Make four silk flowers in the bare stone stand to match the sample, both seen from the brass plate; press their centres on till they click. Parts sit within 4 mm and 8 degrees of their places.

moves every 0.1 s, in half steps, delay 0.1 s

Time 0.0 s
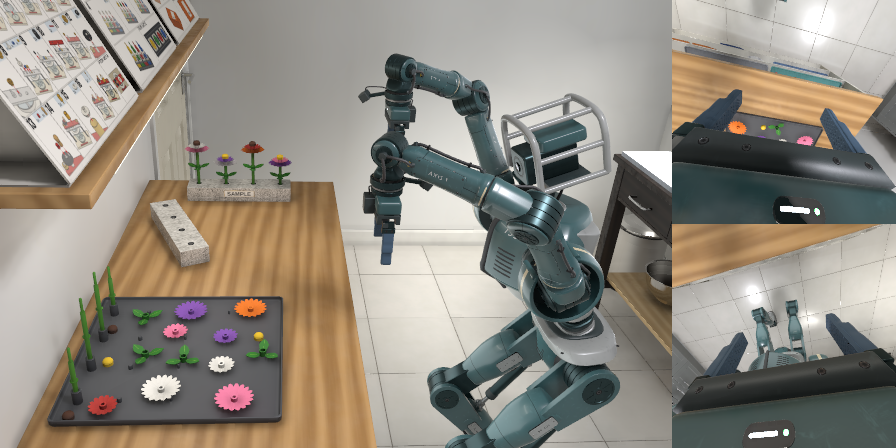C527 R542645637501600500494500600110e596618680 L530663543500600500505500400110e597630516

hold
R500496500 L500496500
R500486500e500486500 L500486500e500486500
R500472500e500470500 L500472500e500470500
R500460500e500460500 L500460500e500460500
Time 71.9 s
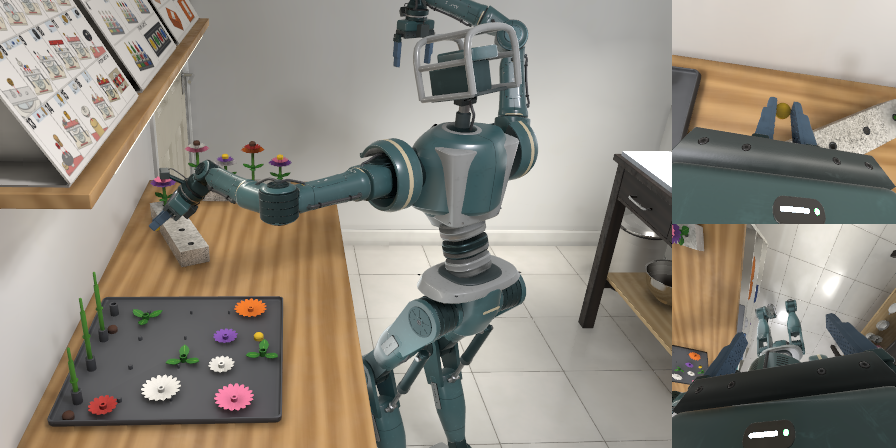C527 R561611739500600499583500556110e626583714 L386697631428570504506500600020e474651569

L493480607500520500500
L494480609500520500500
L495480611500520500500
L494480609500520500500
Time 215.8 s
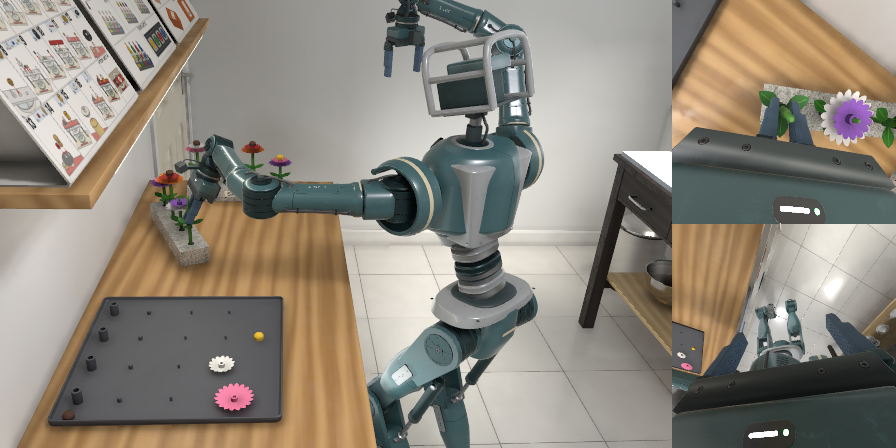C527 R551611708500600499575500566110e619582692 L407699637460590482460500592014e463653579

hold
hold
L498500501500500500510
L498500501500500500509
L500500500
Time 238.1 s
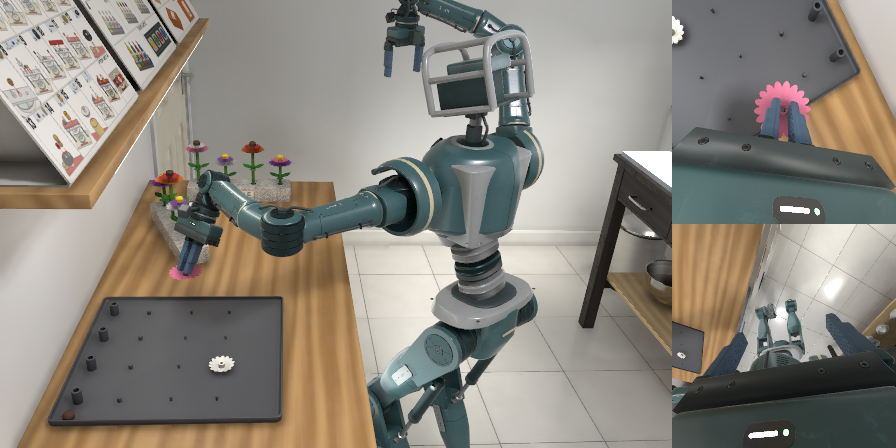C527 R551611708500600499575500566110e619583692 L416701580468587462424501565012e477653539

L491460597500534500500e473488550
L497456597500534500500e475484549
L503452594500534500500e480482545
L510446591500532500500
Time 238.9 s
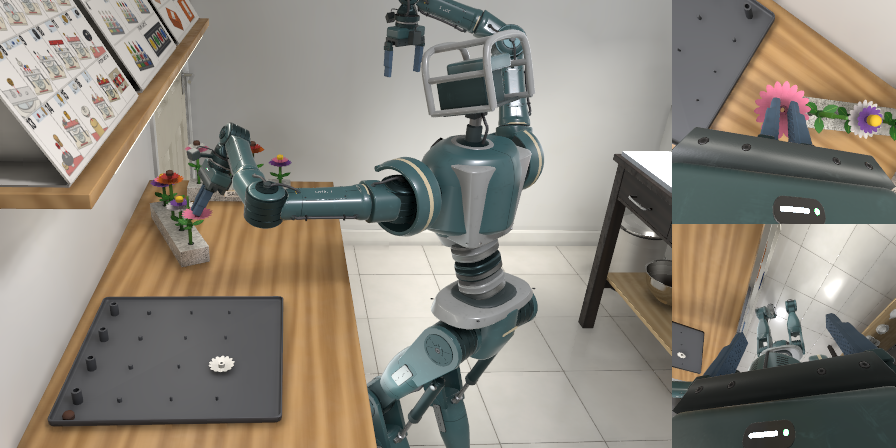C527 R551611708500600499575500566110e619582692 L417681620454587481464501593012e467647560

L514468539500516500500
L508484518500508500500
L502494506
hold
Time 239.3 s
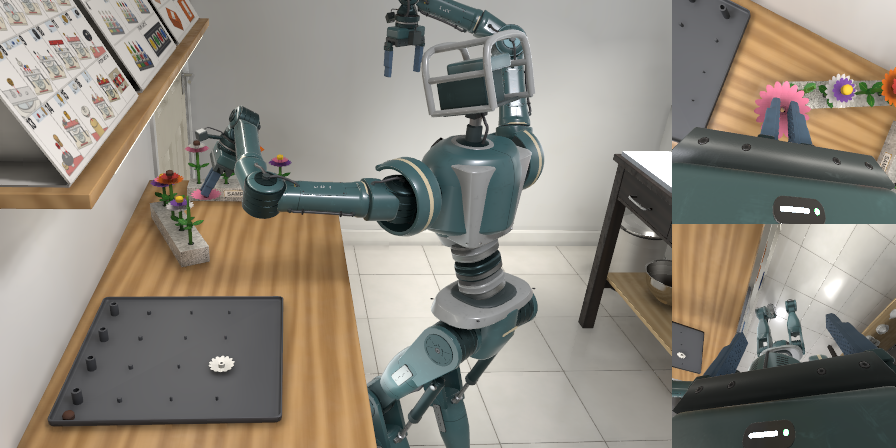C527 R551611708500600499575500566110e619582692 L421673629452587488476500597012e466644565

hold
L482500510
L463500520
L452500529
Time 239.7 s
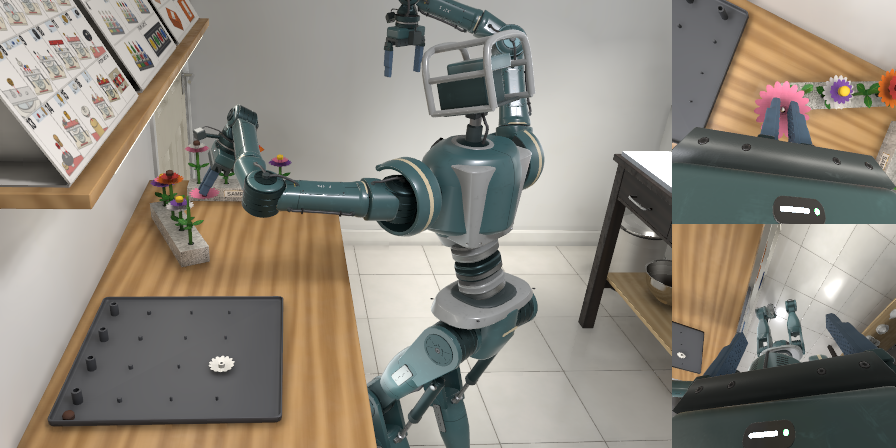C527 R551611708500600499575500566110e619582692 L418673630452587488476500597012e465644566

L448500531
L453504527
L465508519
L481514510
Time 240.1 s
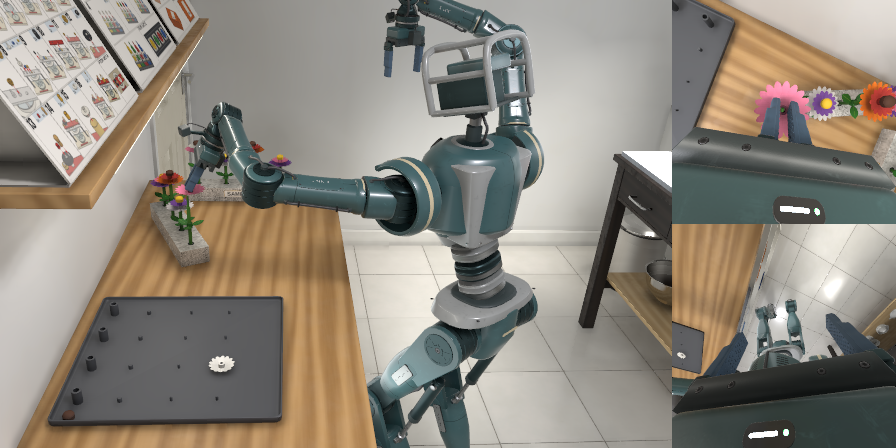C527 R551611708500600499575500566110e619582692 L408674636452587488476500597012e464643575

L493520505
L500526500
L502532499
L500538500
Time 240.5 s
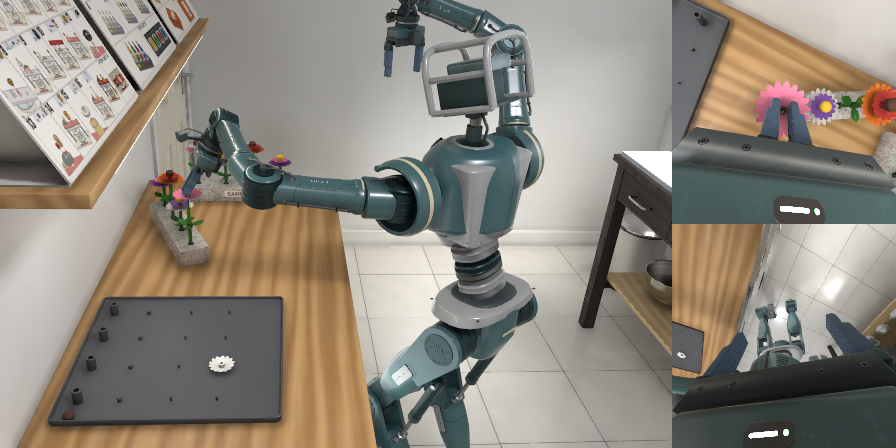C527 R551611708500600499575500566110e619582692 L407679637452587488476500597012e463645576

L500538500
L500524500
L500508500
hold
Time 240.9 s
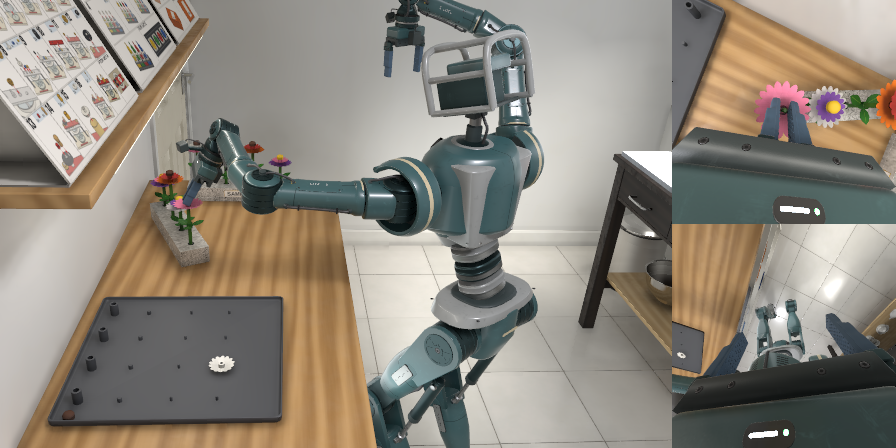C527 R551611708500600499575500566110e619582692 L407685637452587488476500597012e463647575

hold
L500502500500500500510
L500502500500500500508
hold
hold
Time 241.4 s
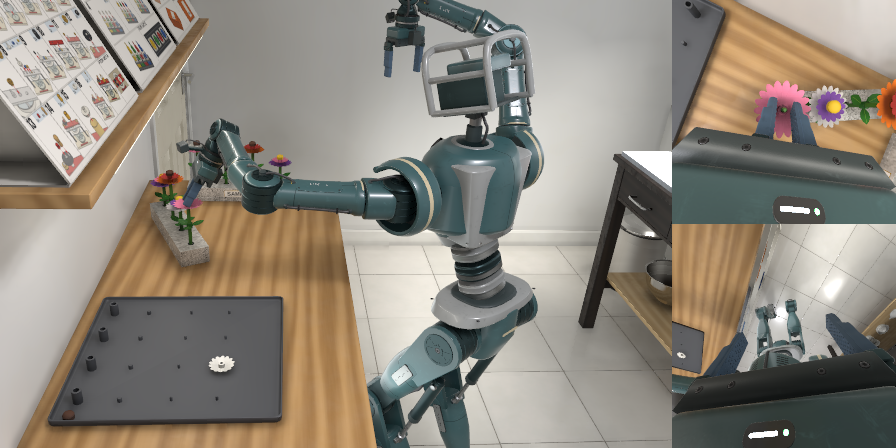C527 R551611708500600499575500566110e619582692 L407685637452587488476500597020e463648575

L500496500
L507480501
L513462501
L516456487500496500500e502480490
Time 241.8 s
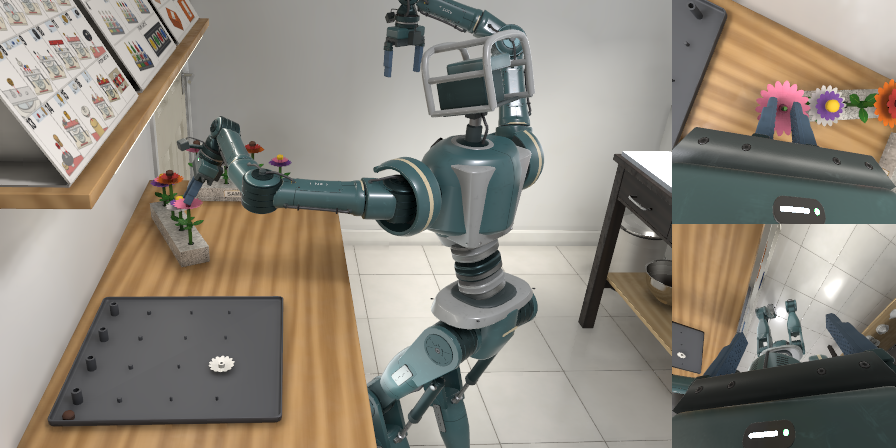C527 R551611708500600499575500566110e619582692 L408682637452587488476500597020e463647575

L515462468500490500500e504484479
L511480448500486500500e507492465
L508502432500482500500
L505522413500476500500
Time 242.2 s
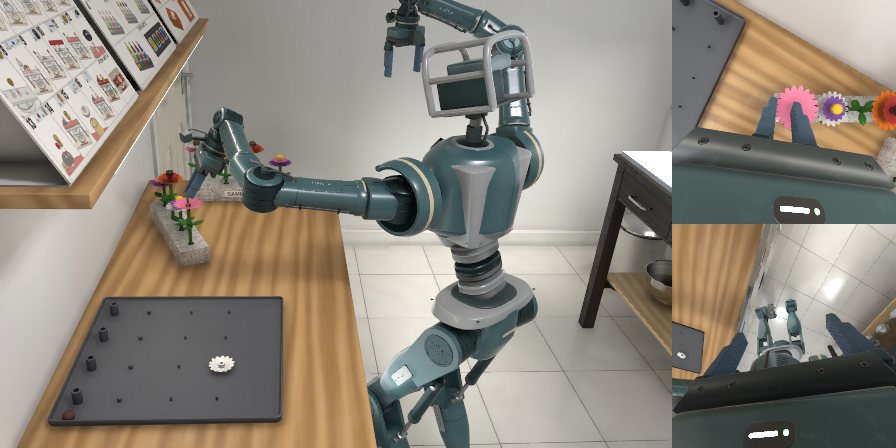C527 R551611708500600499575500566110e619583692 L410676629453587484469500595020e464644571

L505538403500472500500
L506550400499472498500
L506554402499472498500
L507554404500472500500
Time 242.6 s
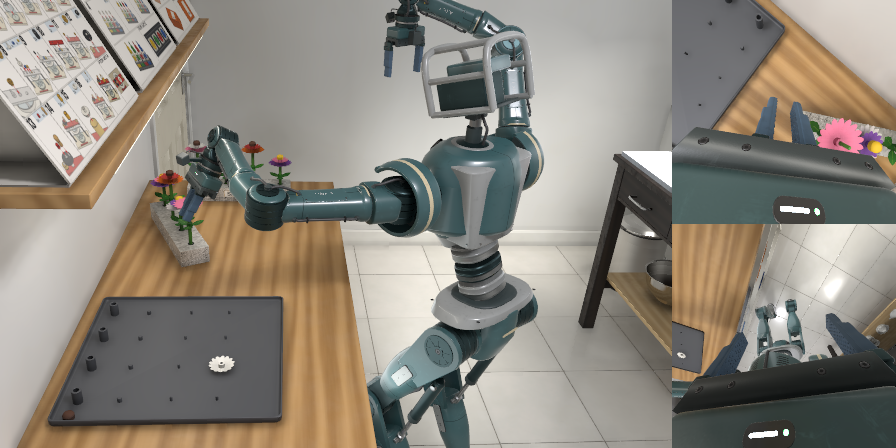C527 R551611708500600499575500566110e619583692 L411685609457587475451500587020e468648557

L511552402500472500500
L519550401500470500500
L526544402500470500500
L534540401499470498500
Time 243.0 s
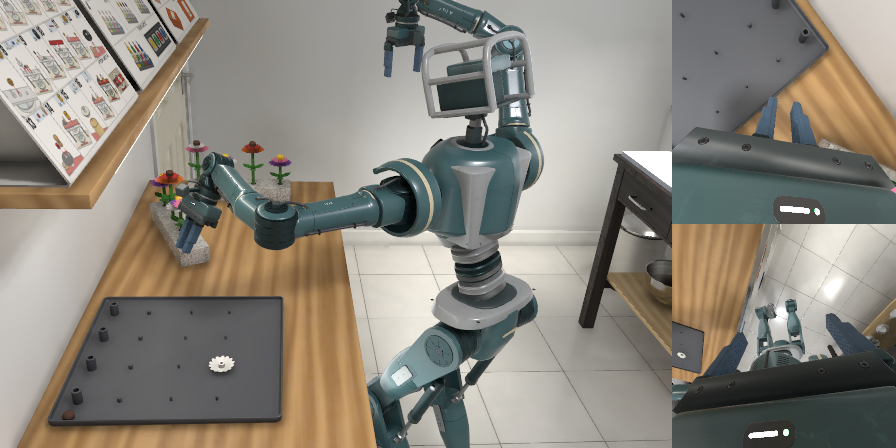C527 R551611708500600499575500566110e619583692 L414696588463587467433500574020e474652543

L541536402499472498500
L547534404500472500500
L551530405500470500500
L554526406499470498500
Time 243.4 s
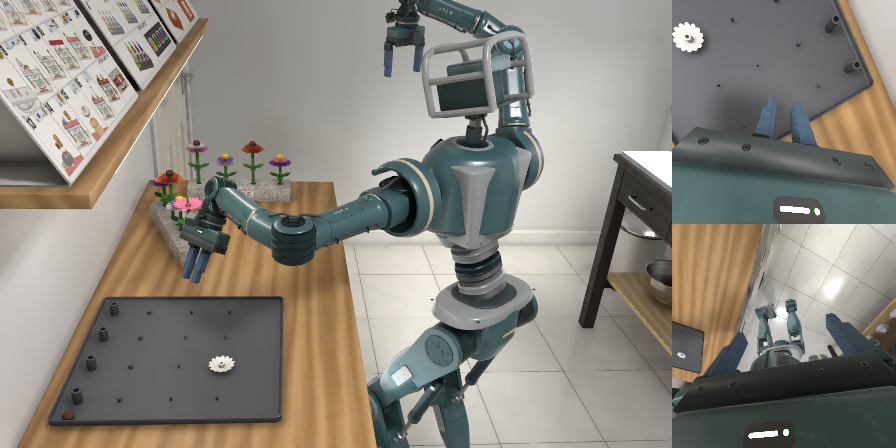C527 R551611708500600499575500566110e619583692 L423703567471587460419500558020e484653530

L556526407499472498500
Re500498500 L557524409500472500500e565504453
L559520408500472500500e570508455
L561520409500472500500e570504460
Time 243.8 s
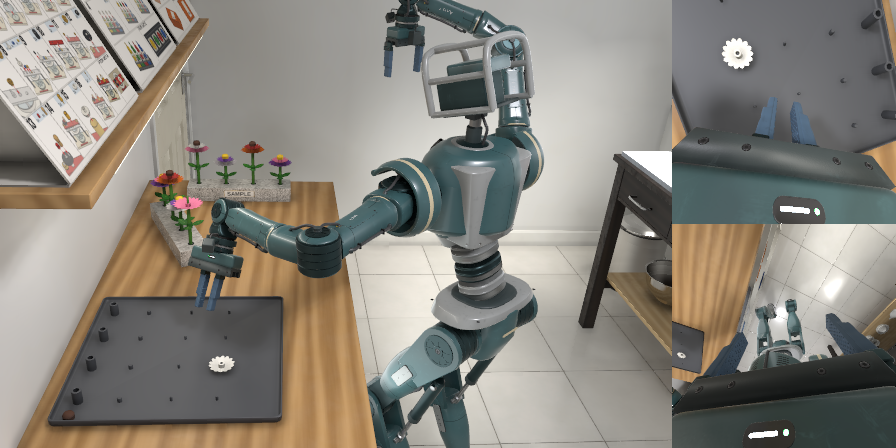C527 R551611708500600499575500566110e619583692 L435709546480587455408500539020e497653519

L560518416499474498500e568498465
L550514433499478498500e556498474
L534508453500484500500e541498483
L518504475e519500494
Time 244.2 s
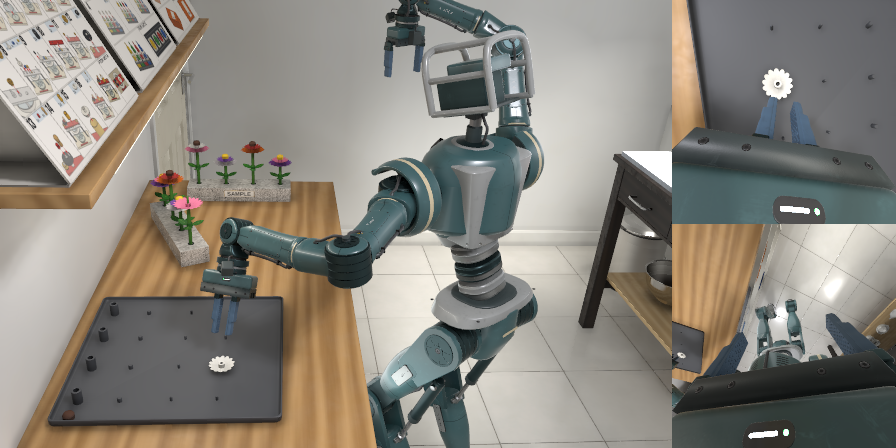C527 R551610708500600499575500566110e619583692 L447712530489587452403500523020e511654511

Le507500497
L500500500
hold
L499502498
L497512488
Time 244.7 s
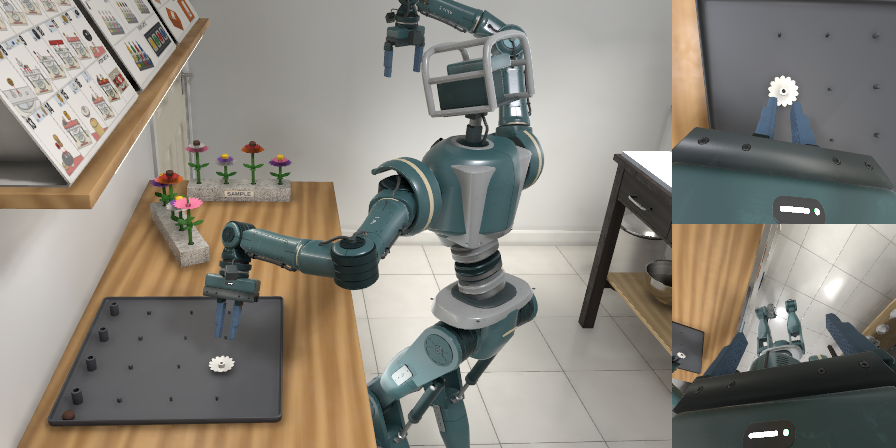C527 R551611708500600499575500566110e619583692 L448712528490587452402500521020e514654510

L494526476
L494536466
L494542466
L494536476
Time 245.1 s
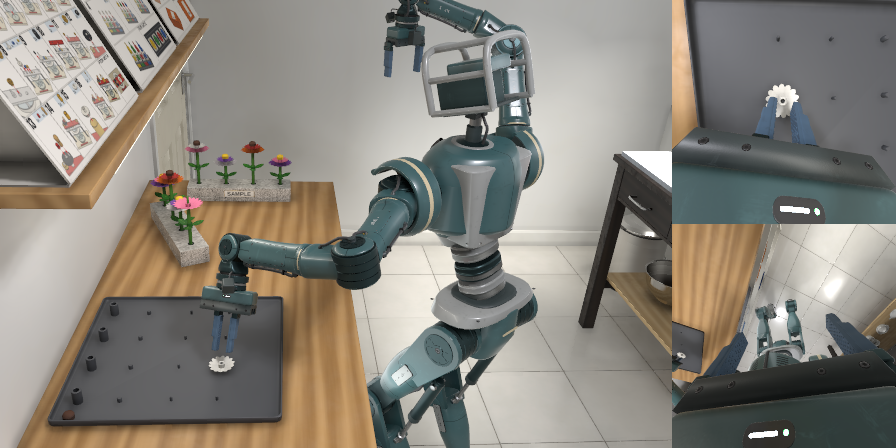C527 R551611708500600499575500566110e619583692 L447718522490587452402500520020e515653510

L497528488498500501500
L499516498e498506501
hold
L500500500
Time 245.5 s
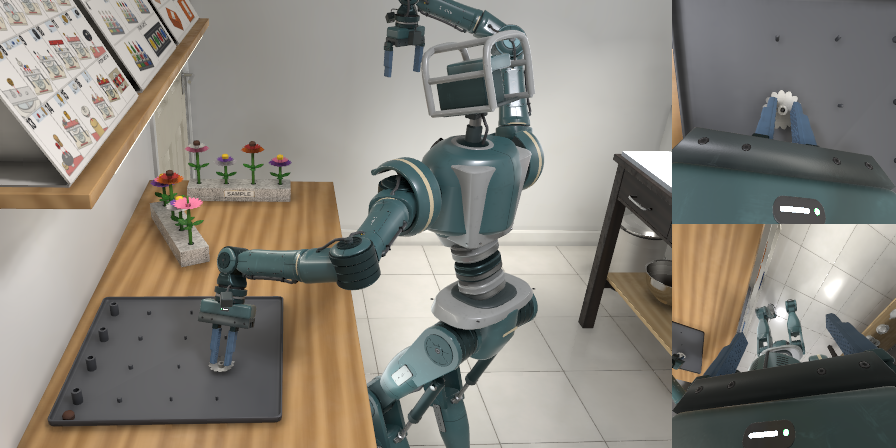C527 R551611708500600499575500566110e619583692 L446724520490586451402500520020e514654510

hold
L500500500500500500480
hold
hold
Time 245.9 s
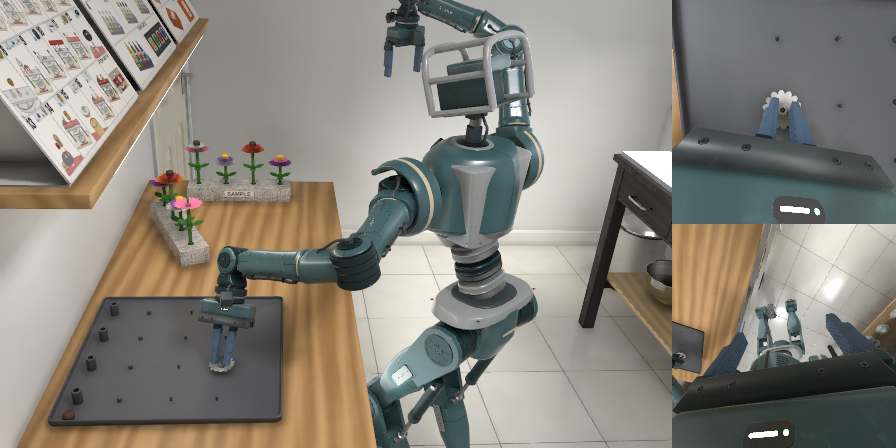C527 R551611708500600499575500566110e619583692 L446724520490587451402500520013e514654510

hold
L500492500
L500474500
L496462506500502500500
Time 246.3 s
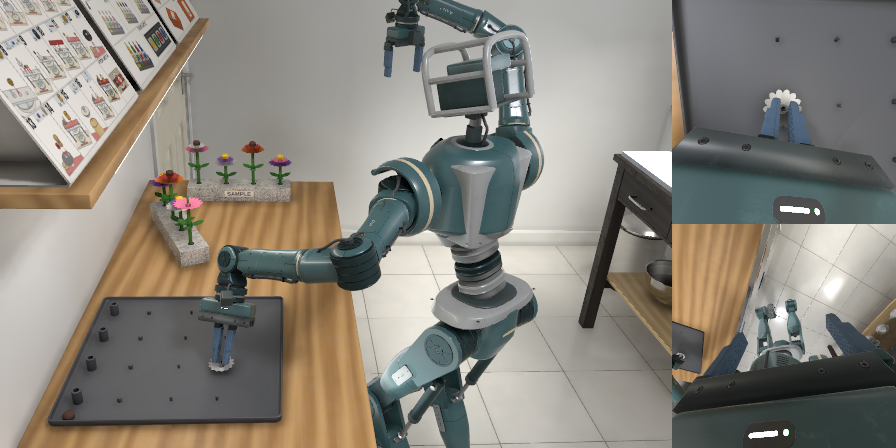C527 R551611708500600499575500566110e619583692 L446722520490586451402500520012e514654510

L491462519502506499500
L481464543499516498500
L472464568499526498500e469506513
L464464585500530500500
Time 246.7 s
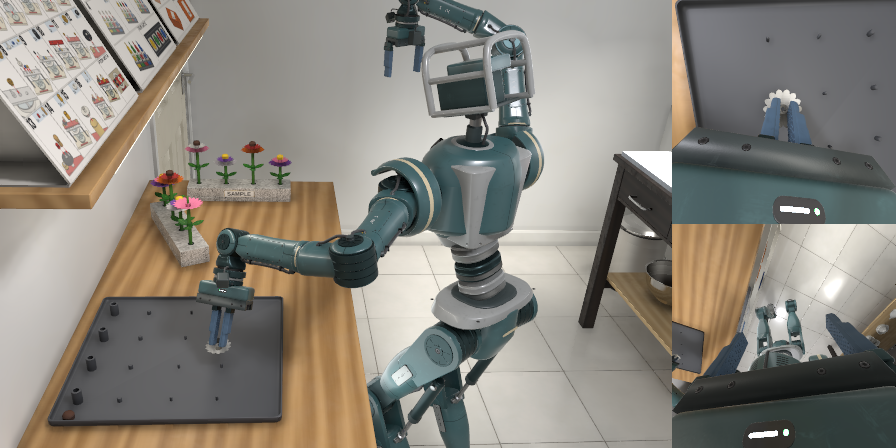C527 R551611708500600499575500566110e619583692 L444714527486587452404501529012e513653511

L462464590501532502500
L465466593500534500500
L468466594500536500500
L467466592500534500500
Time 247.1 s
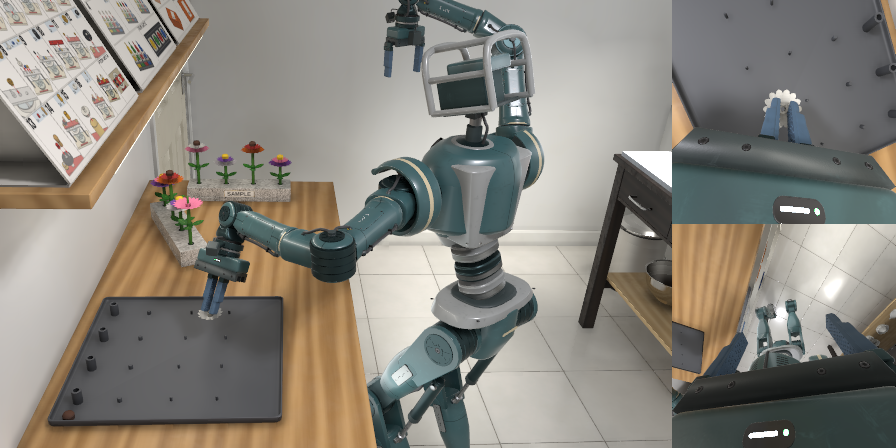C527 R551611708500600499575500566110e619582692 L436706546475587457414501551012e504653515

L466464595500534500500
L468464594500534500500
L468464594500534500500
L468464594500534500500
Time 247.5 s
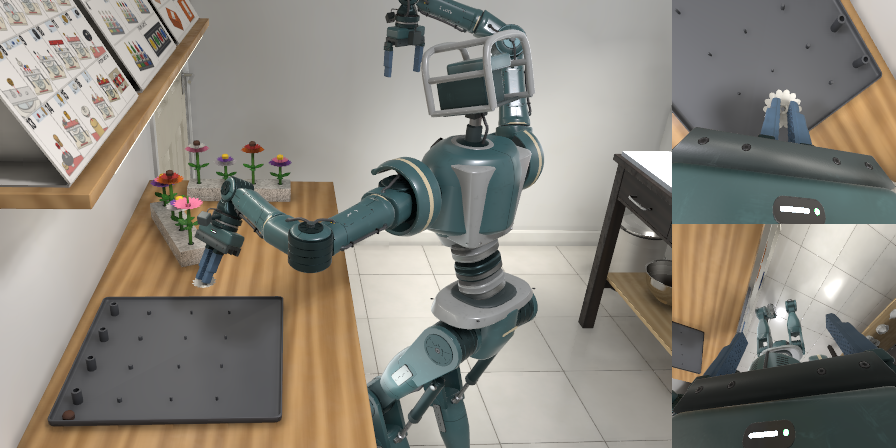C527 R551611708500600499575500566110e619582692 L429698566465587464430501571012e493652522

L470464593500534500500
L470464593502534499500
L472462594503534501500
L473462596501536502500
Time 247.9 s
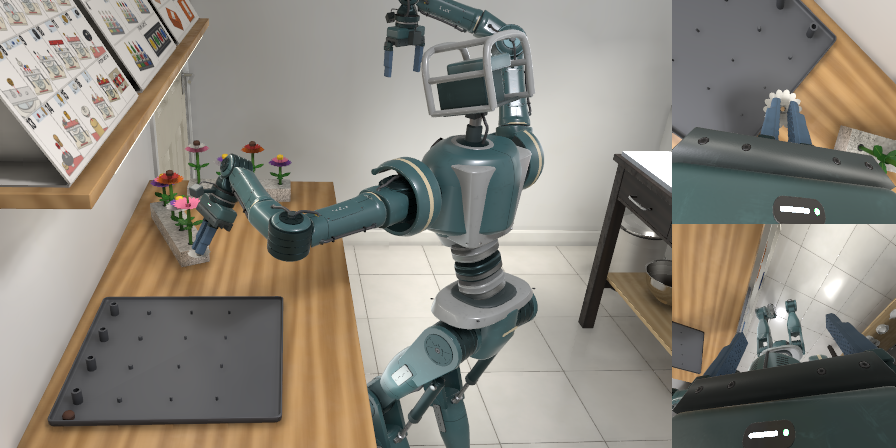C527 R551611708500600499575500566110e619582692 L423691587458587475450501587012e482652532

L475462595500536500500
Re498500501 L478462596500534500500e463488557
L480462597501534502500
L483460594501534502500
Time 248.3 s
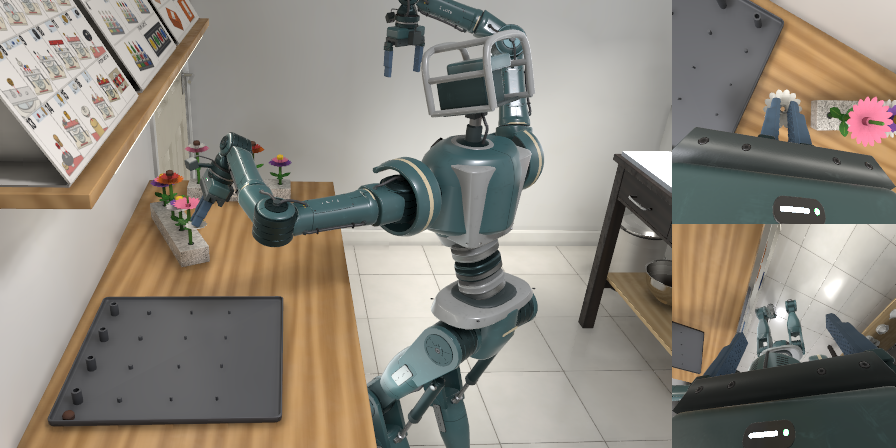C527 R551611708500600499575500566110e619582692 L418682608452587487474501597012e473651545

L487462592500534500500
L488466581500528500500
L493476561500522500500
L498486536503514501500
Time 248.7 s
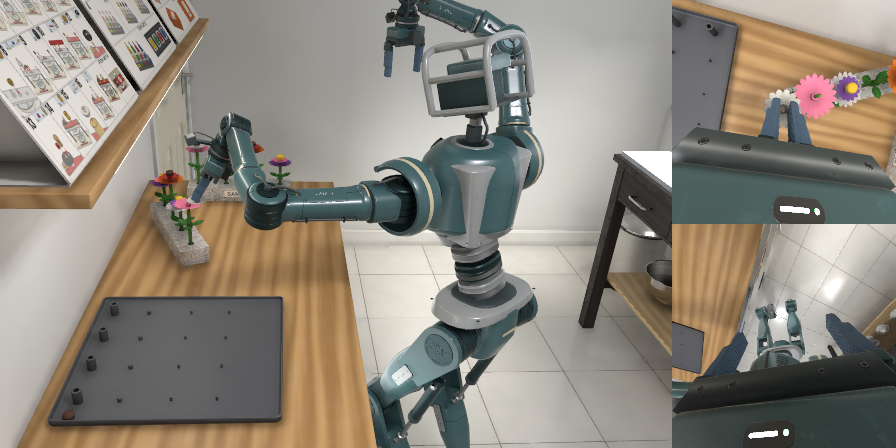C527 R551611708500600499575500566110e619582692 L416675626450587497497501600012e467648557

L499494513
hold
L500500500
hold
L493500505498502501500
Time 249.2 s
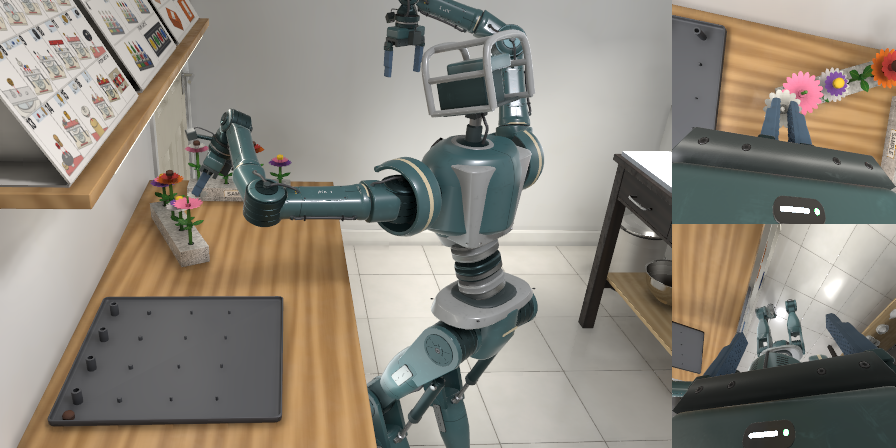C527 R551611708500600499575500566110e619582692 L416673629450587501501500600012e467647560

L485500515498508501500
L474500526500514500500
L468500533500518500500
L469502530500518500500
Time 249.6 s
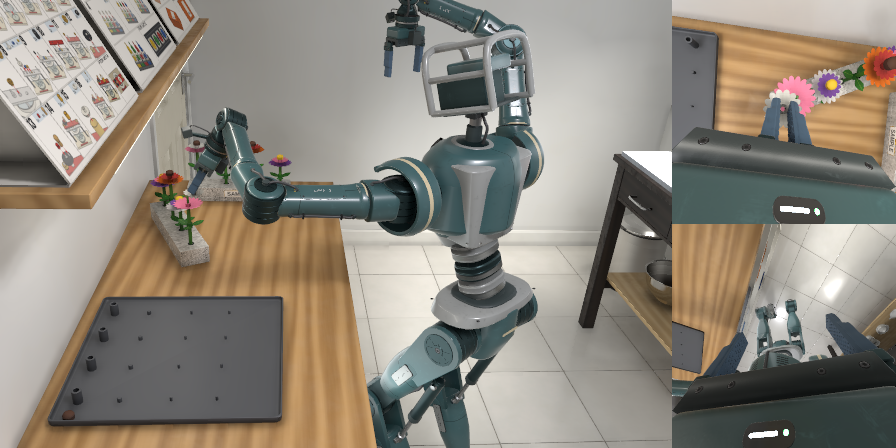C527 R551611708500600499575500566110e619583692 L412673633450587504508501600012e466647563

L474506526500514500500
L484512518500510500500
L492514508
L498516501e503496492
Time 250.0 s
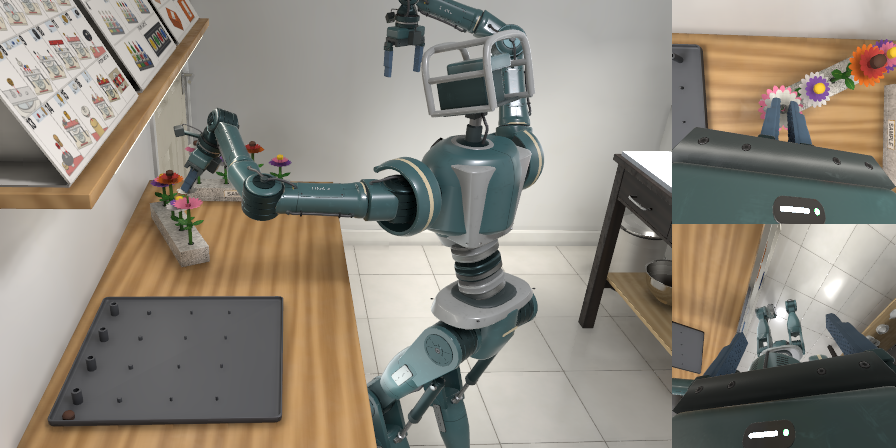C527 R551611708500600499575500566110e619582692 L407675638451587508518501598012e465647567

L500518500e501500493
L502522499e501506493
L500530500
L499526498
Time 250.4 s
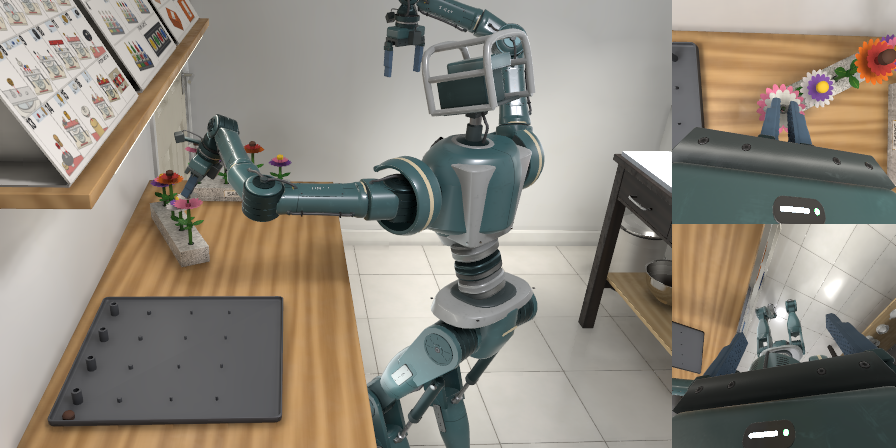C527 R551611708500600499575500566110e619582692 L407680638451587508518501598012e465647566

hold
hold
hold
hold
L500502500500500500510
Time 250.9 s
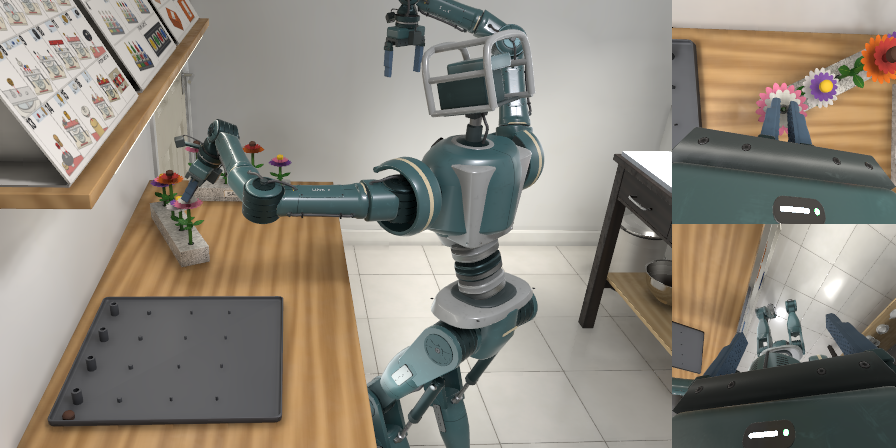C527 R551611708500600499575500566110e619582692 L407682638451587508518501598012e465648566

L500502500500500500508
hold
hold
L502494499
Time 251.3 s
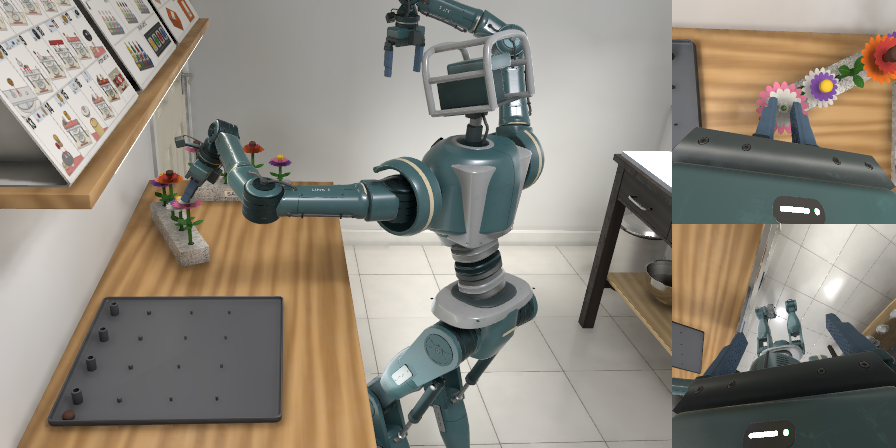C527 R551611708500600499575500566110e619582692 L407682638451587508518501598020e465648566

L506480500
L507472491500498500500
L505474472501492502500
L500478444501484502500
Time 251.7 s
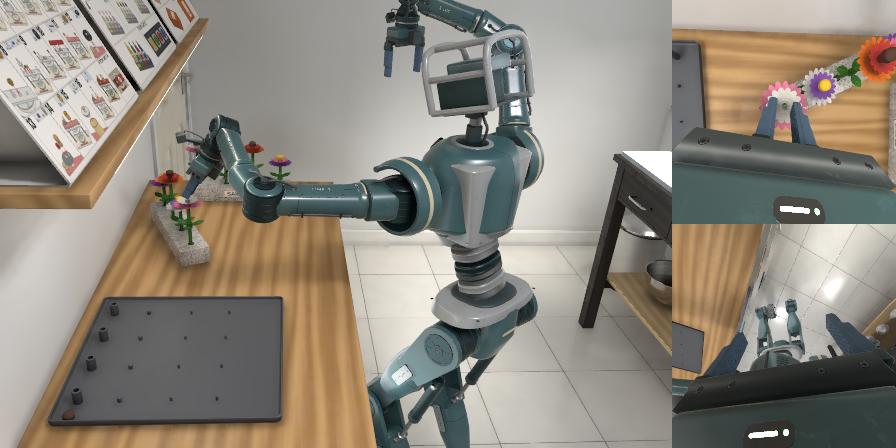C527 R551611708500600499575500566110e619582692 L408678636451587507516501599020e465648565

L495484417501476502500
L493486401501472502500
L494488394500470504500
L494490394500468504500
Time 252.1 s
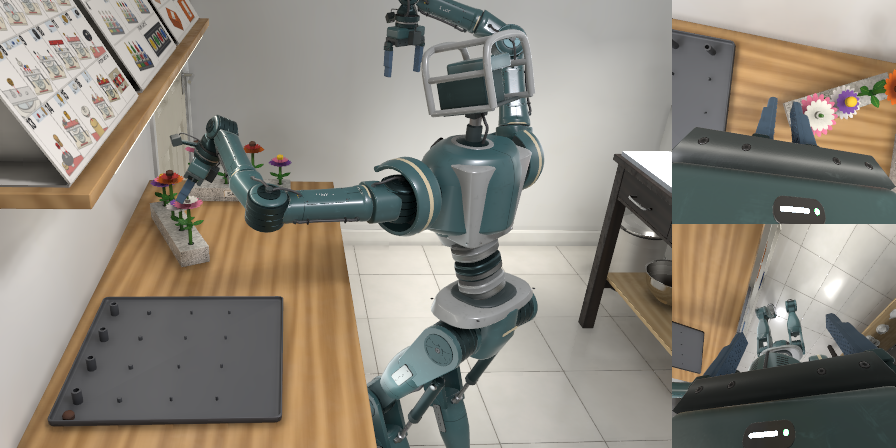C527 R551611708500600499575500566110e619582692 L407674618448586499499500600020e468648555

L494492394499468503500
L496494393499470503500
L498498392499470503500
L499500390499468503503
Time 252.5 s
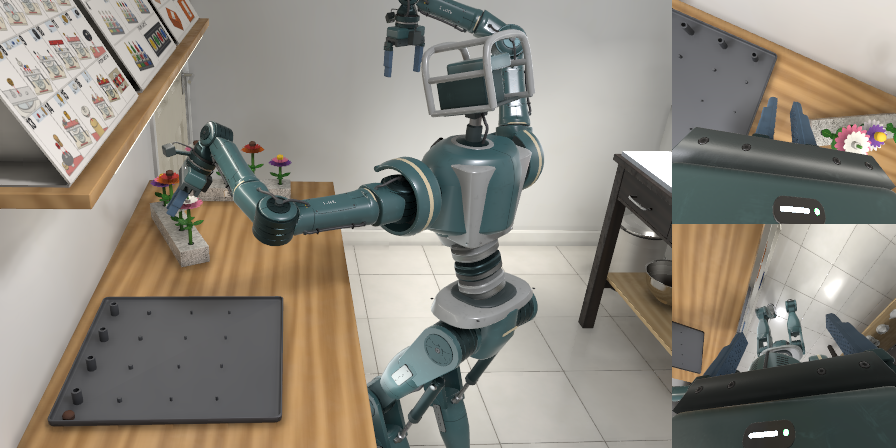C527 R551611708500600499575500566110e619582692 L406673595447584487476500597020e474649544

L500502392497468503500
L502504393497468503500
L504504392497468503500
L505506394497470503500
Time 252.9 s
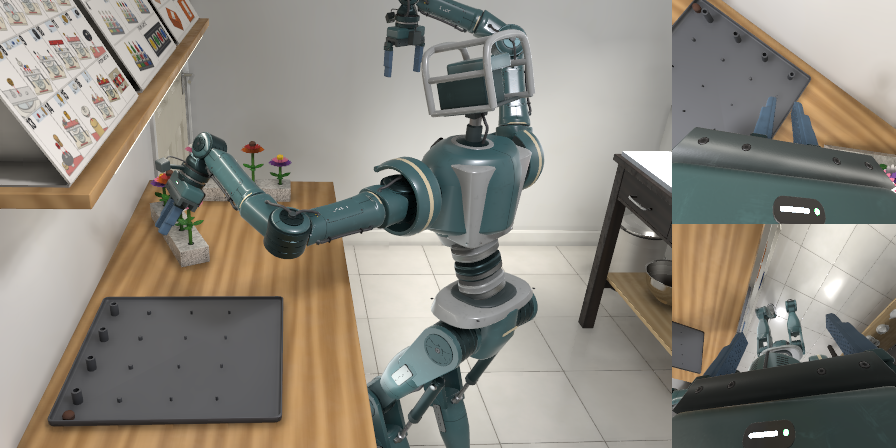C527 R551611708500600499575500566110e619582692 L406673572450583474453500589023e481651534

L505508394497470503500e531512465
L507508393499470503500e531512472
Re497502499 L507508393499468503500e529512475
L508508395497468503500e526508480
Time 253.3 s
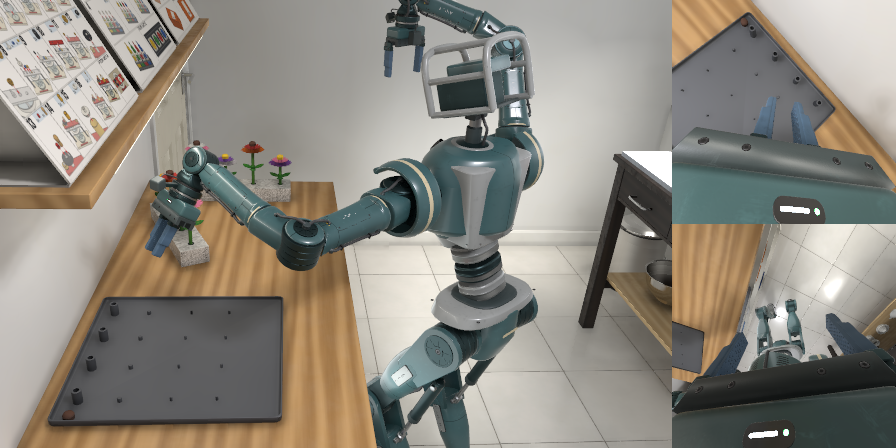C527 R551611708500600499575500566110e619583692 L407675548456581462435500576023e488653526

L510512394496468502500
L514510394496468502503
L517508395496468502500
L522506397496468502500
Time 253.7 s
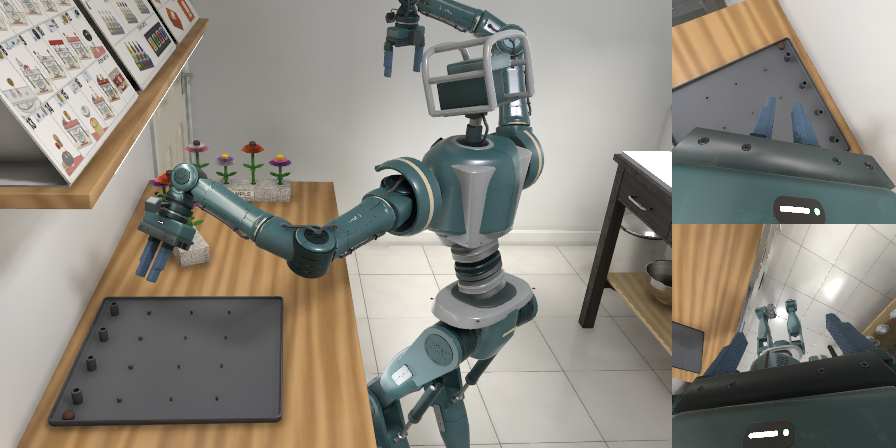C527 R551611708500600499575500566110e619582692 L409677525465580451418500558026e493655522

L529504399494466502500e521508487
L538500404494464502500
L545496411496464502500
L554492417496464502500e529486481
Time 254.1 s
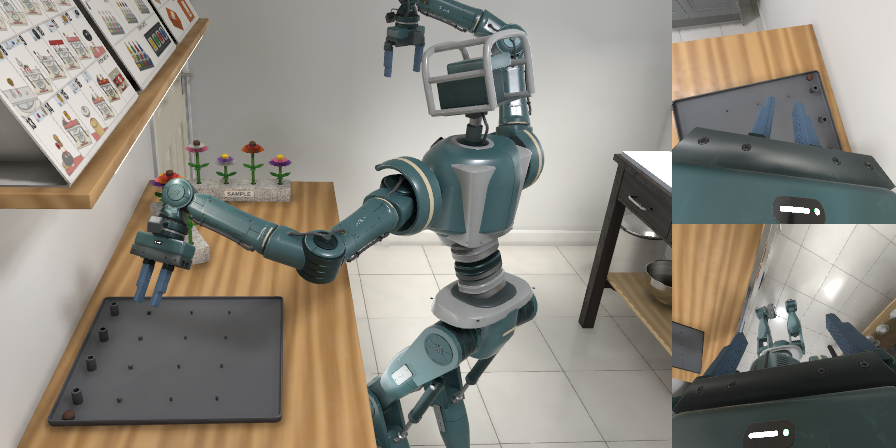C527 R551611708500600499575500566110e619582692 L416677504478578441406500535026e498656519

Re500500500 L560488427494466502500e533470480
Re500504500 L570482436494464500500e541458478
L580476447496466500500e543454480
L573476463496472500500e547456482
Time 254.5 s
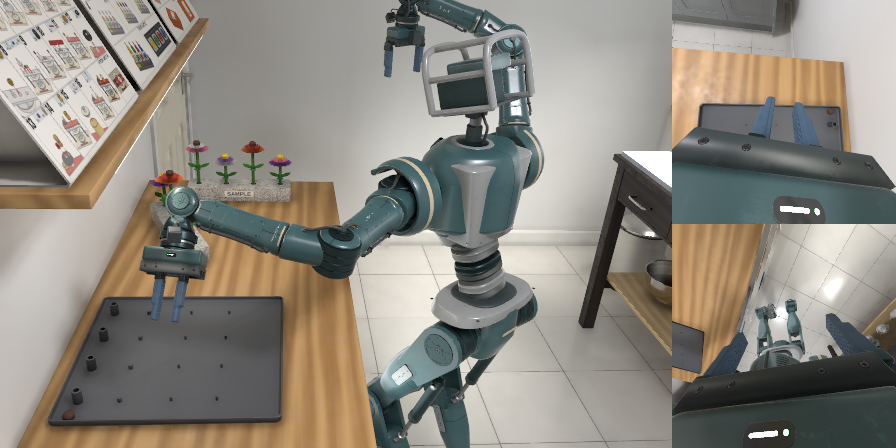C527 R551611708500600499575500566110e619582692 L430675489494575435400500509026e505650514

L560480477498478501500e538458488
L537488491500486500500e524472494
L516494497
hold
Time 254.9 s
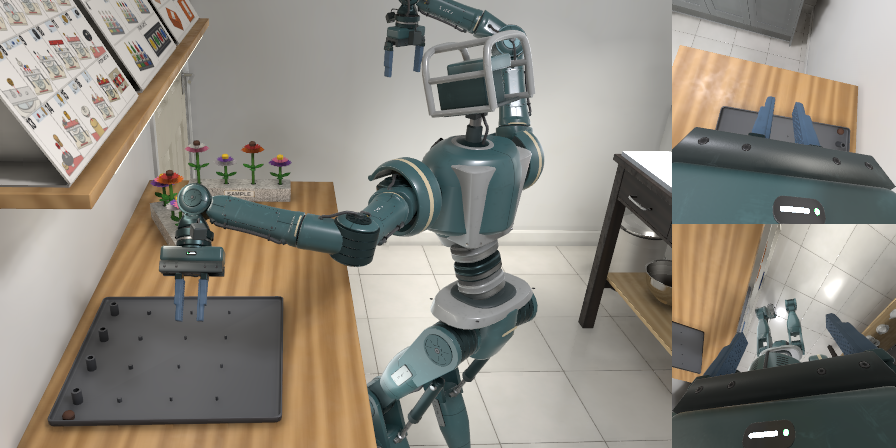C527 R551611708500600499575500566110e619583692 L441671484503575434400500495026e513642512

hold
hold
B497500498
B488500490
B475499480
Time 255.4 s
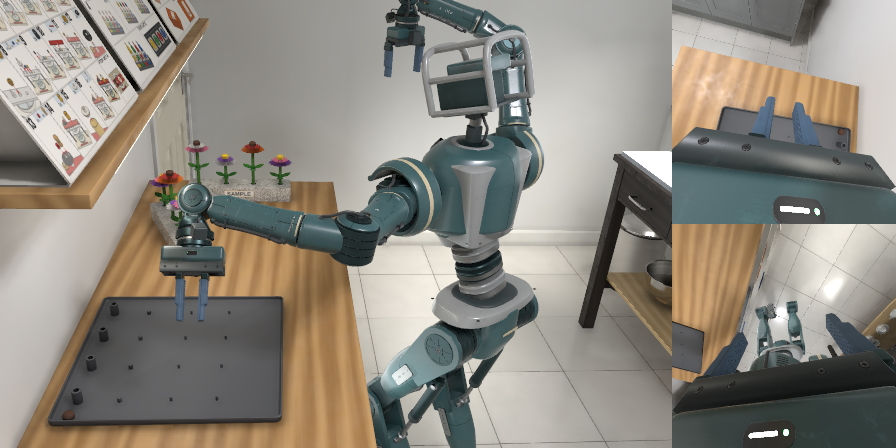C527 R551611708500600499575500566110e619583692 L441671484503575434400500496026e513642511

B461499470
B450500461
L503500497 B442501455
B439501452
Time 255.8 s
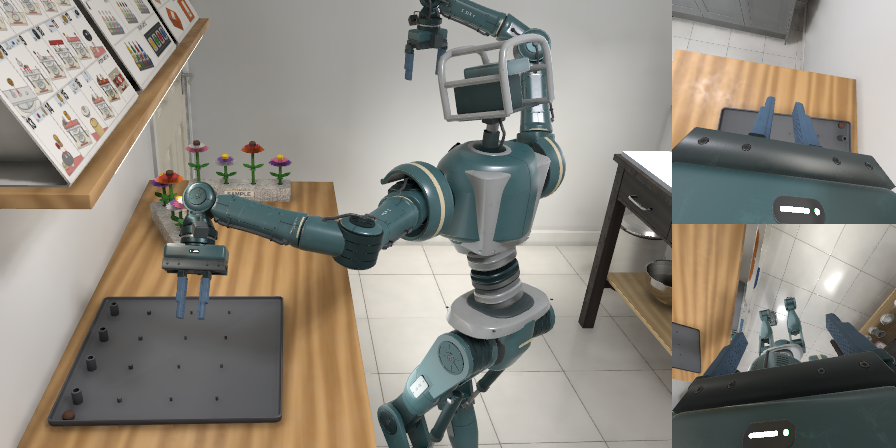C527 R569611700500600499580500560110e636583678 L440671486498575434400500504026e515642507

B437501451
B439501452
B444500456
B452500462
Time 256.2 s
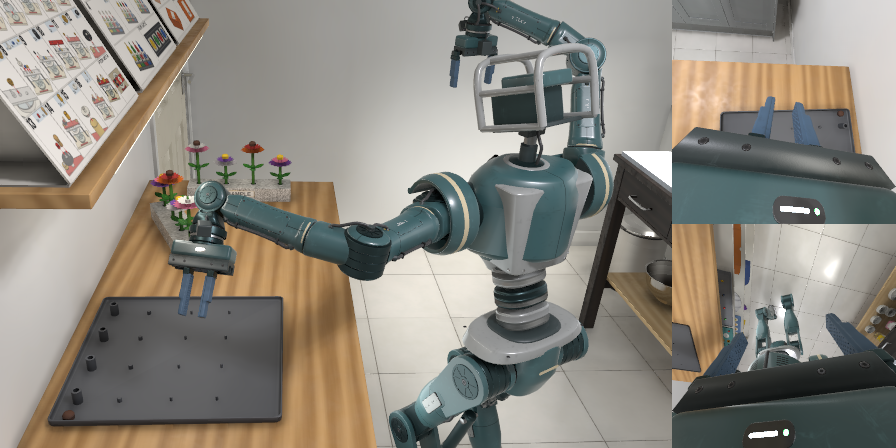C527 R599610681500600499588501548110e661583650 L441671488488575435402500518026e517642499

B462500470
B475500480
B489500491
B495503495
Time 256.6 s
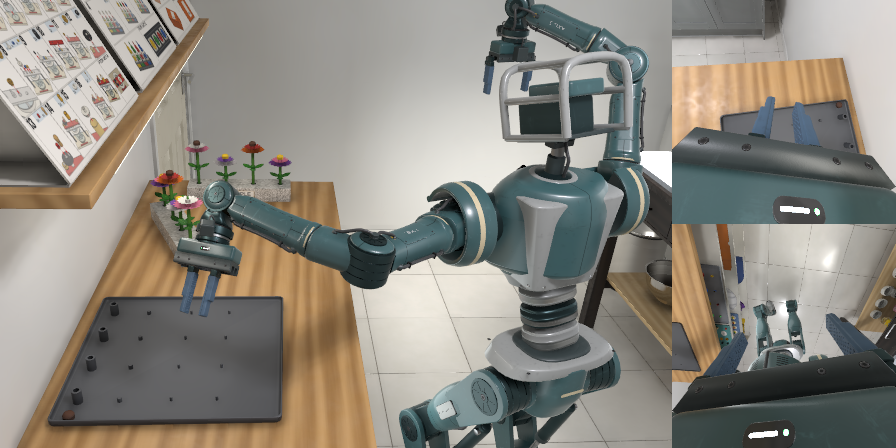C527 R617610667500600499592501539110e676583631 L441671490482575436404500527026e518642493

B492508491
B483514482
L500502494500500500500 B475521474
B468527467
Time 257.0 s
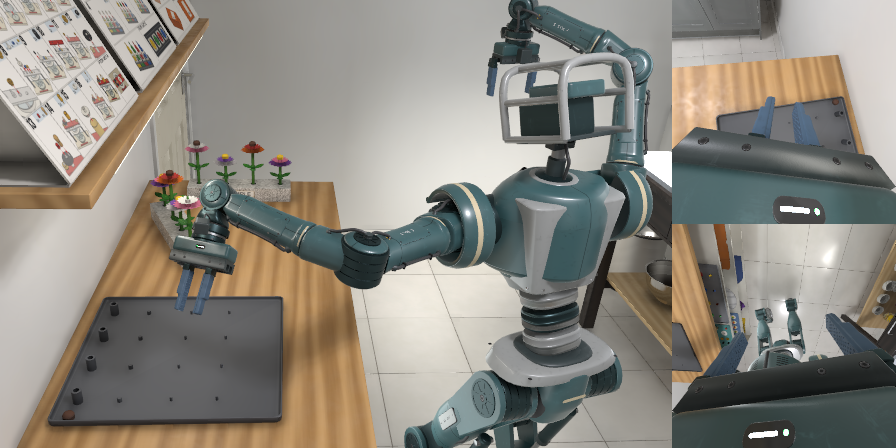C527 R618611663500600499593501536110e676583624 L438671491480575437405500530026e515642491

B464532462
B461535459
B460536457
L500500500 B460536457
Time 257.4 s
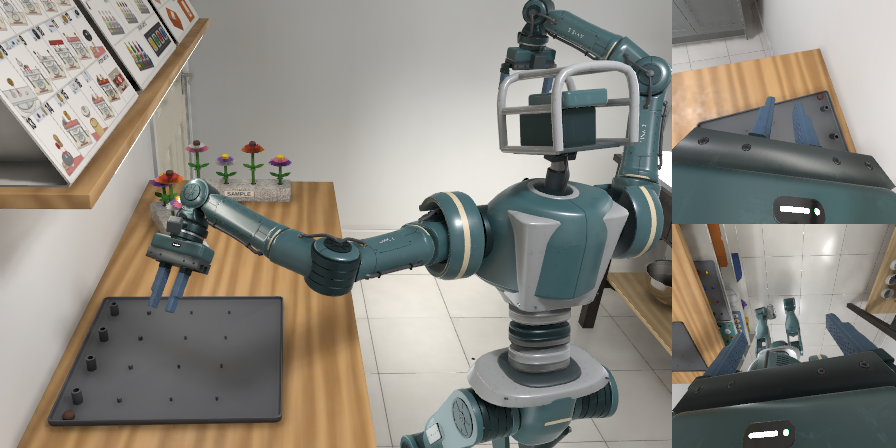C527 R622611644500600499597501526110e676583600 L424671493473575439409500541026e501642485

B461535458
B463533461
B468529466
B474523472
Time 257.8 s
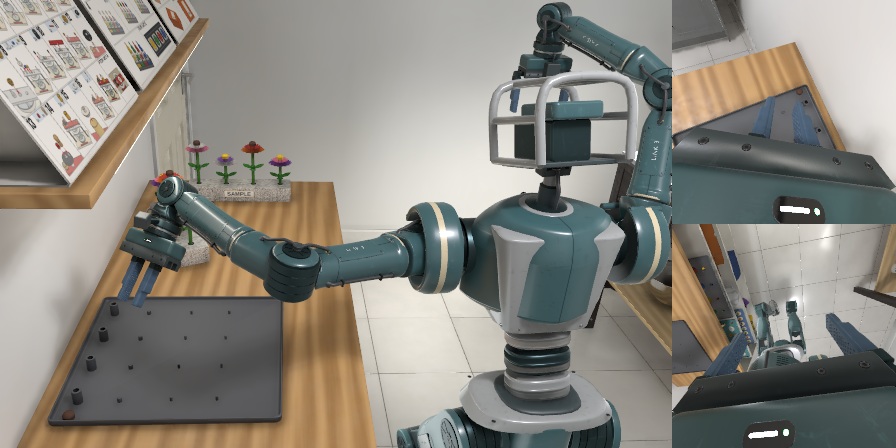C527 R625610622500600499599500514110e672583571 L409671497466575443414500552026e484642480

B480517478
B487511486
hold
hold
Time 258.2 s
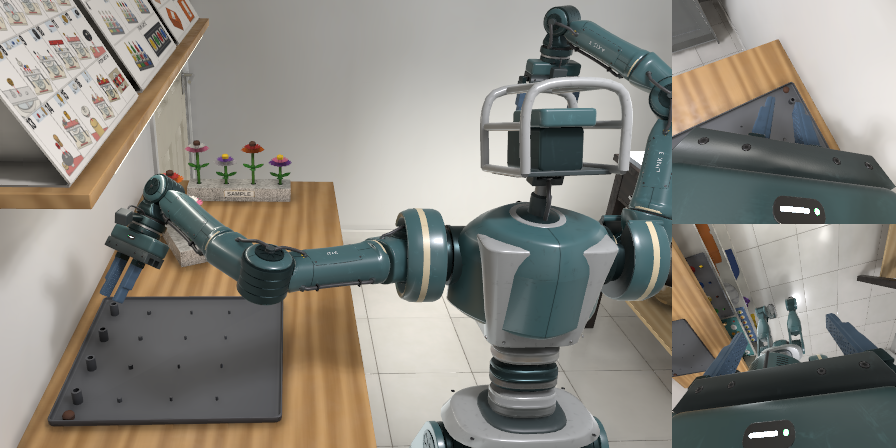C527 R625610611500600499600500507110e669583557 L401671501462575445418500557026e475642478

hold
hold
hold
hold
